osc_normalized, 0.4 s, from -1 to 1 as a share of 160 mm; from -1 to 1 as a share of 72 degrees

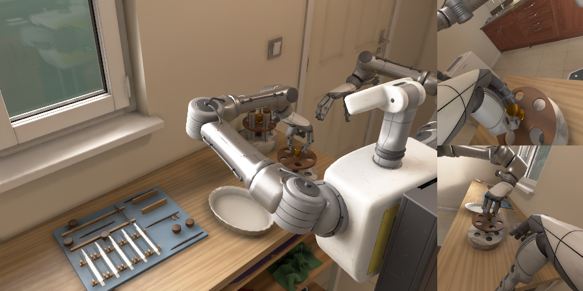R 560 -367 1025, -25 28 -93, 35 92 18, 104, tips 9 -10 133, 25 112 135, 6 113 135, -11 113 131. L 507 -139 987, 0 1 -100, 51 86 1, 23, tips 15 -28 134, 26 -68 136, 7 -68 136, -11 -46 60. Base. Camera -424 741 1799, 73 -42 -54, -50 -86 -1

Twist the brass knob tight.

[-0.001, 0.000, 0.001, 0.000, 0.000, 0.000, -1.00, 0.000, 0.000, 0.000, 0.000, 0.000, 0.000, 0.000, 0.000, 0.000, 0.000, 0.000, 0.000, 0.010, 0.000, 0.002, 0.001, -0.001, 0.431, 0.42, -0.002, 0.010, 0.000, 0.002, -0.029, 0.001, 0.000, -0.027, 0.002, 0.000, 0.000, 0.000, 0.000, 0.000, 0.000]
